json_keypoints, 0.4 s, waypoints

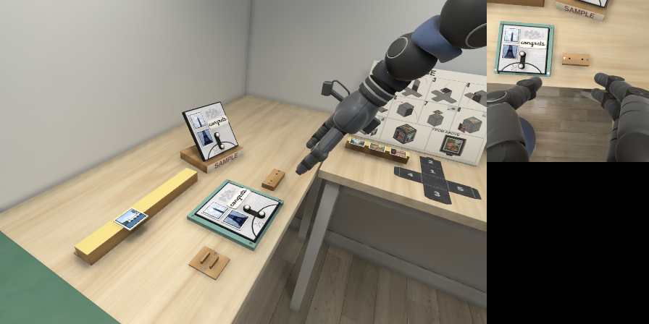R 436 -755 126, 44 -14 -89, -31 -95 0, 90, tips 0 -57 177, 15 55 178, -15 55 178. Base. Camera 517 -213 415, 12 -84 -52, -98 -18 7
{"arm": {"points": [383.0, -737.6, 232.3, 452.6, -702.6, 125.7, 419.0, -807.2, 126.1], "thumb": [0.0, -57.3, 176.8], "index": [15.2, 55.3, 178.0], "middle": [-15.2, 55.0, 177.9]}, "base": [0.0, 0.0, 0.000]}

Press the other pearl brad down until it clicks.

{"done": true}
